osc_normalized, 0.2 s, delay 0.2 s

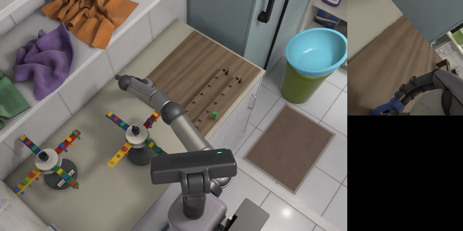R 610 -369 859, 0 0 -100, -22 -98 0, 18, tips 13 24 104, 20 53 106, 5 54 106, -8 34 55. Base. Camera -100 219 2282, 32 -35 -88, -78 -63 -4

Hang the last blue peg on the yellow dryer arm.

[0.000, 0.000, 0.000, 0.000, 0.000, 0.000, 1.00, 0.000, -0.010, 0.000, -0.005, 0.011, 0.002, 0.000, -0.002, 0.001, 0.000, 0.000, 0.000, 0.000, 0.000, 0.000]
